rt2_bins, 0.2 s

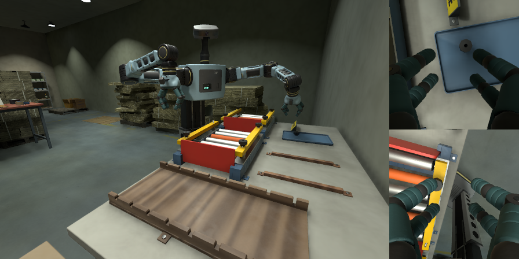R 332 -420 261, 0 0 -100, -78 -63 0, 39, tips 19 -28 131, 19 28 131, -19 28 131, -19 -28 131. L 508 334 157, -14 47 -87, 96 27 0, 44, tips 19 30 131, 19 -30 131, -19 -30 131, -19 30 131. Base. Camera 1033 -791 379, -78 55 -28, 58 81 -3

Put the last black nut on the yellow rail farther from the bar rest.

0 128 128 128 128 128 128 165 128 128 128 128 128 128 128 128 128 128 128 128 130 152 111 127 129 157 152 128 128 128 128 128 128 128 128 128 128 128 128 128 128 128
